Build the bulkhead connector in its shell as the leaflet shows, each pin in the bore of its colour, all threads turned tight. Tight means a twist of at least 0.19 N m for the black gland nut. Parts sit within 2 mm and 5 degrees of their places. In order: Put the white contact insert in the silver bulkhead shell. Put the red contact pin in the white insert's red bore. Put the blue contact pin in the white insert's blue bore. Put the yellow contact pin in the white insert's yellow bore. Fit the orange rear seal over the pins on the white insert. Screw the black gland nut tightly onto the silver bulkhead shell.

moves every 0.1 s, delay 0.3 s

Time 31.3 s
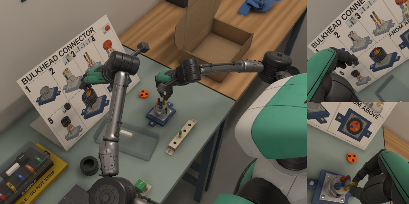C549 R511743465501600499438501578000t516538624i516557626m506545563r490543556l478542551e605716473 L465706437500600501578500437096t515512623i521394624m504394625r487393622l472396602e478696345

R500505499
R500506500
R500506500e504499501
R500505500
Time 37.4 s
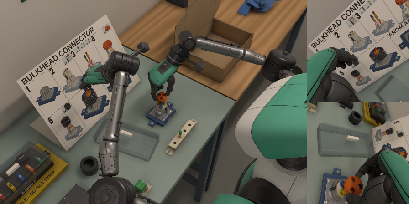C549 R509741464500600500415500448020t515523624i514570625m507545563r490542556l478541551e608715473 L465706437500600501578500437096t515512623i521394624m504394625r487393622l472396602e478696345

R500502499500499500500
R499504499500497501500
R499506499500497501500
R499505500t500516497r499501499
R500506500
R501506500
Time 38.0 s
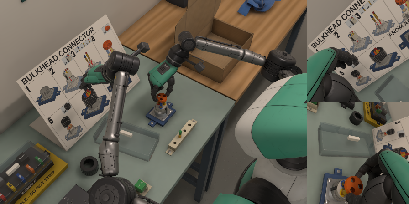C549 R509742463500600499416500446020t515523624i514570625m507545563r490542556l478541551e608715473 L465706437500600501578500437096t515512623i521394624m504394625r487393622l472396602e478696345

R501506500
R500505500
R500505500
R500505499
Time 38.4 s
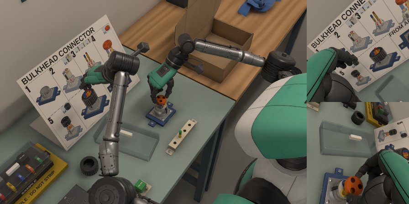C549 R509744463500600499416499445020t515522625i514569625m507545563r490543556l478541551e608716473 L465706437500600501578500437096t515512623i521394624m504394625r487393622l472396602e478696345

R500506499
R500506500
R500506500
R500505500
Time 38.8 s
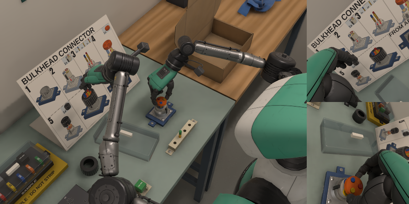C549 R509747463500600499416499445021t514522625i514570625m507545563r490543556l478541551e608717473 L465706437500600501578500437096t515512623i521394624m504394625r487393622l472396602e478696345

R501505500
R501504500
R500503500
hold
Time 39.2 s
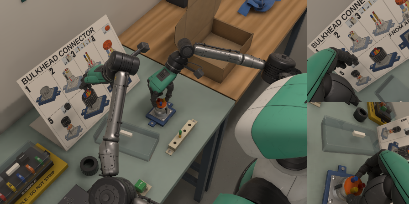C549 R508749463500600500416499445021t514521625i514570626m507545563r490543556l478541551e608718472 L465706437500600501578500437096t515512623i521394624m504394625r487393622l472396602e478696345

hold
R500502500t501515497i503486497 L496499492500499500500
R500501500t500506499i501494499 L492499483500498500500
Rt500499500i499500500 L487499473500497500500
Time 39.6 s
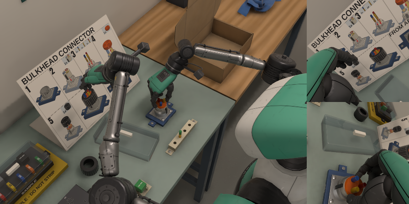C549 R509750463499600500416499445021t514521625i514570626m507545563r490543556l478541551e609718472 L465706437500600501578500437096t515512623i521394624m504394625r487393622l472396602e478696345

Rt500499500i499501500 L484499465500496500500
Rt500498500i500501500 L481499458500495500500
R500499500t500498500i500502500 L479498454499494499500
R500490500t500496500i500505500m500500501r500500501 L478498453499494499500e494501461
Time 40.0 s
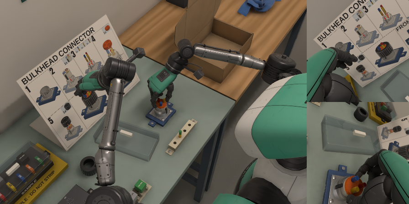C549 R508750463500600500416499445023t514520625i514571626m507545563r490543556l478541551e609718472 L461706429500600501580501440096t515512623i521394624m504394625r487393622l472396602e476698340

R499480499t501494500i501507500m500499505r500499502l500499504 L479498453499494500500
R495468495t501497500m500500506r500498506l500499503e490487503 L479498453499494500500
R488462488t501501500i501500500m500500506r500499504l501498505e481484502 L479498453500494500500
R474470474500499499500t500497500i500504500m500500506r501497504l501499504 L478498452500494500500
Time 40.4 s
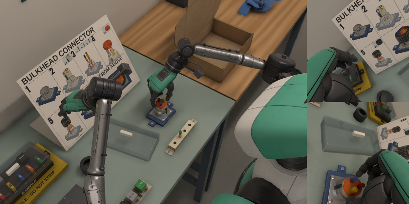C549 R508748463500600499416499446029t514517625i514575626m507545564r490543556l478541551e608718472 L452705410500600501585500447096t515512623i521394624m504394625r487393622l472396602e473700324

R460484461t500491500i500510500m500499505r500498504l501499504 L479499453499494500500
R452496454t500489500i500511500r500499503l500500502 L480499457499495500500
R451503453501499500500l500500502 L482499462500496500500
R452508453r500501501 L487499471500496500500
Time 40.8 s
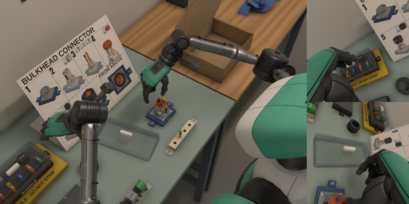C549 R501735456500600499417500445034t515513625i515581626m507544572r490540562l478539557e601713473 L443705390500600501589500455096t515512623i521394624m504394625r487393622l472396602e473700307

R452510453r500501501e454496474 L492499480
R452511454r500501501e455495470 L496499490499499500500
R452512454500499501500r500500501e456495465
R452515454r500500501e458495459
